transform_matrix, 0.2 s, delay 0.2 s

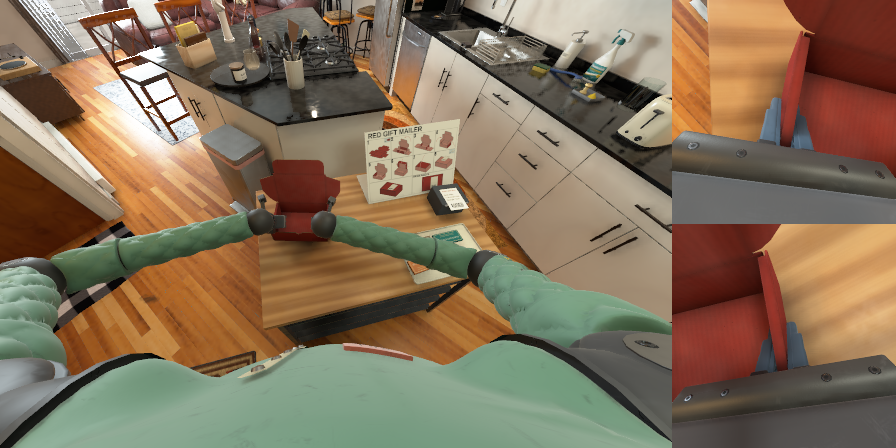R 673 8 22, 60 -4 -80, -7 -100 0, 9. L 692 217 23, 60 -4 -80, -7 -100 0, 9. Base. Head -3 54. Camera 134 0 777, 58 -3 -82, -5 -100 0
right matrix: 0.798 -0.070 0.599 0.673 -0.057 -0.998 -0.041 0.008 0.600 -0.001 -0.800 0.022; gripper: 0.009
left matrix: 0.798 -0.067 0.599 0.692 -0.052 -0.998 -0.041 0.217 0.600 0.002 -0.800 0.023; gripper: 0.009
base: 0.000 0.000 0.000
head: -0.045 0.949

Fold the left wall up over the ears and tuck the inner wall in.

right matrix: 0.788 -0.071 0.612 0.668 -0.057 -0.998 -0.042 -0.023 0.613 -0.001 -0.790 0.024; gripper: 0.019
left matrix: 0.791 -0.065 0.609 0.685 -0.049 -0.998 -0.043 0.187 0.610 0.004 -0.792 0.019; gripper: 0.000
base: 0.000 0.000 0.001
head: -0.043 0.946
